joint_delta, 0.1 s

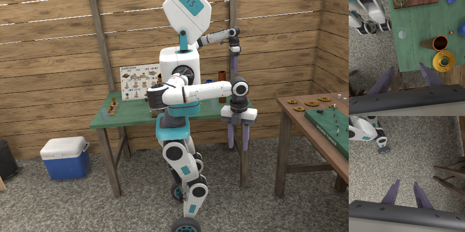R joints 71 115 -66 111 -80 94 -62, 243 -558 1005, 0 0 -100, 87 -49 0, 46. L joints 97 66 -80 106 98 -106 41, 421 340 1044, 0 0 -100, 0 100 0, 84. Torso joints 373. Base. Camera 26 -1463 1619, -3 90 -45, 99 -2 -10

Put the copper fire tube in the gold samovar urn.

R499498501499500501501500 L500499500498500500499500 B459500500
